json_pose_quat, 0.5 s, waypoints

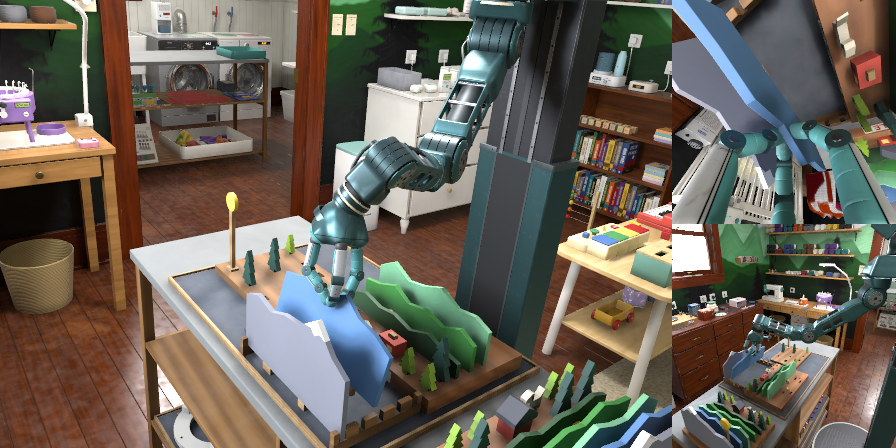R 655 223 168, 24 23 -94, -51 85 8, 2, tips 0 -6 148, 14 8 152, -5 3 148. Base. Camera 1149 875 645, -56 -74 -39, -81 58 6
{"arm": {"position": [0.655, 0.223, 0.168], "rotation": [0.148, -0.257, 0.951, 0.082], "gripper": 0.002, "thumb": [0.000, -0.006, 0.148], "index": [0.014, 0.008, 0.152], "middle": [-0.005, 0.003, 0.148]}, "base": [0.000, 0.000, 0.000]}

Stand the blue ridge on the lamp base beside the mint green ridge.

{"arm": {"position": [0.601, 0.222, 0.176], "rotation": [0.144, -0.264, 0.950, 0.087], "gripper": 0.028, "thumb": [0.000, 0.015, 0.132], "index": [-0.023, -0.013, 0.119], "middle": [0.023, -0.013, 0.121]}}
